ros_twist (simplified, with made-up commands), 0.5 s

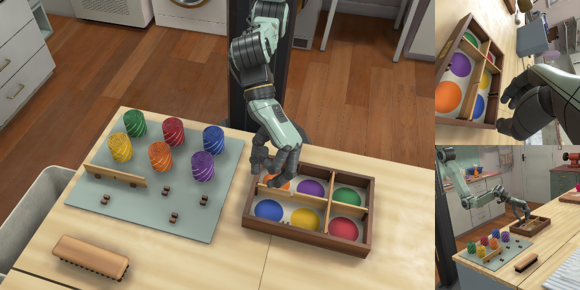R 699 -165 123, 35 -36 -87, 75 66 3, 29, tips 19 32 148, 31 80 150, 8 80 150, -14 48 79. Camera 1175 -313 801, -64 6 -76, 13 99 -3

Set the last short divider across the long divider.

twist: {linear: {x: -0.075, y: -0.220, z: 0.001}, angular: {x: 0.00, y: 0.03, z: -0.72}}
gripper: {position: 0.029}
thumb: {thumb_x: 0.000, thumb_y: 0.000, thumb_z: 0.000}
index: {index_x: 0.000, index_y: 0.000, index_z: 0.000}
middle: {middle_x: 0.000, middle_y: 0.000, middle_z: 0.000}
ring: {ring_x: 0.000, ring_y: 0.000, ring_z: 0.000}
